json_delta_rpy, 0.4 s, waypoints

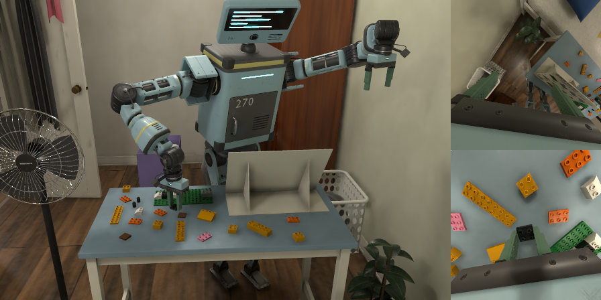R 271 -486 63, 0 1 -100, -89 -46 0, 31. L 535 278 510, -1 0 -100, 0 -100 0, 110. Base. Camera 1492 -971 828, -80 47 -38, 50 86 0

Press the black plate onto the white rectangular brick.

{"right": {"position": {"x": -3.0, "y": 1.8, "z": 2.3}, "rotation": {"roll": -0.3, "pitch": -0.4, "yaw": 0.0}, "grip": 0.00}, "left": {"position": {"x": -5.4, "y": 3.5, "z": 2.1}, "rotation": {"roll": -0.2, "pitch": -0.4, "yaw": 0.0}}, "base": {"forward": -85.7, "left": 43.3, "turn_left": 6.9}}
